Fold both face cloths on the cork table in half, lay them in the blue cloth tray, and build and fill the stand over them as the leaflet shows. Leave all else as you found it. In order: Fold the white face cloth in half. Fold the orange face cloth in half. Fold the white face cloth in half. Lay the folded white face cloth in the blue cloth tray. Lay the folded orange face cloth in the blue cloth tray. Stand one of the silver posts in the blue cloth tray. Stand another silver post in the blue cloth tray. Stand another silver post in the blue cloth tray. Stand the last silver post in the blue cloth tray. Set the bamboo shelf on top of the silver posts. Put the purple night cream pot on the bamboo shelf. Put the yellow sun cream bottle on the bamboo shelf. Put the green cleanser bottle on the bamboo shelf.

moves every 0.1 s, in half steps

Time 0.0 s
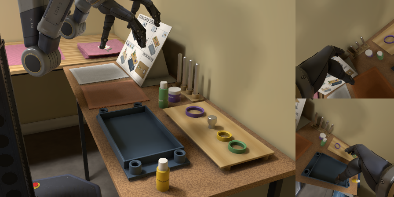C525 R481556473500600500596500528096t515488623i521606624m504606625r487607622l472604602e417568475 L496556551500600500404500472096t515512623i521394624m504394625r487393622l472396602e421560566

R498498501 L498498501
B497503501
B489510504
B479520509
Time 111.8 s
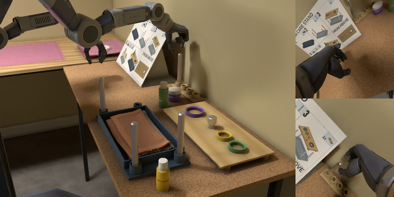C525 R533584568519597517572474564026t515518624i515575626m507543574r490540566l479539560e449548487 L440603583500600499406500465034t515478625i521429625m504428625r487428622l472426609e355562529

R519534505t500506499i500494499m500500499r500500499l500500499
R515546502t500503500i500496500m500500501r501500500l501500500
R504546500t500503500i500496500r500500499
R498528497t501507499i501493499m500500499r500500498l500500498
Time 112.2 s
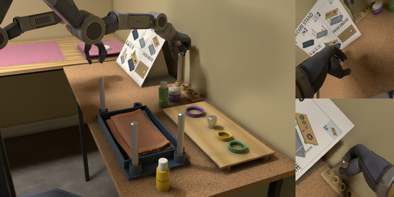C525 R536594569519597517572475564019t515522624i515570625m507543574r490540565l479539560e452546488 L440603583500600499406500465034t515478625i521429625m504428625r487428622l472426609e355562529

R496508498t500501500i500498500m499500500r499500500l500499500
Ri500501500r500500501l500499500
Ri499504501m500500501l500500501
Rt499502500i499497500
Rt500504500
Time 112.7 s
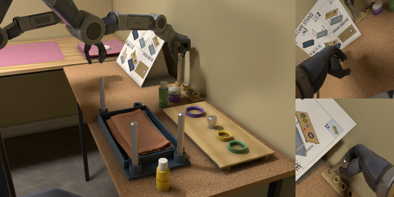C525 R536594569519597517572474564018t515524624i515570626m506543574r490540566l479539559e452546488 L440603583500600499406500465034t515478625i521429625m504428625r487428622l472426609e355562529

Ri500494500
Rt500504500i500495500
Rt500503500i501495500
Rt500503500i501494500
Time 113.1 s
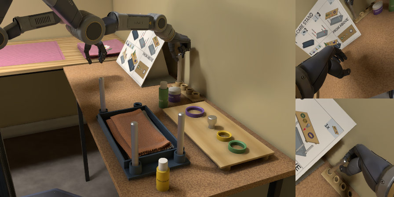C525 R536594569519597517572474564009t515529624i515563626m507543574r490540566l478539560e452546488 L440603583500600499406500465034t515478625i521429625m504428625r487428622l472426609e355562529

Rt500503500i501495500
Rt500499500i500499500
Rt500505499i500495498m500500499r500500499
Rt501510497i501490496m500500497r500500497l501500497
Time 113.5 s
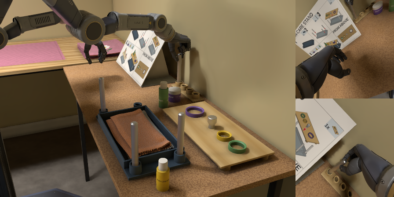C525 R536594569519597517572474564008t515529624i516560626m507543574r490540566l478539560e452546488 L440603583500600499406500465034t515478625i521429625m504428625r487428622l472426609e355562529

R499496498t501515496i502487495
R501480497m500500497r500500497
R500462496i502487496m500500497r500500497l501500497
R495446491m500500497
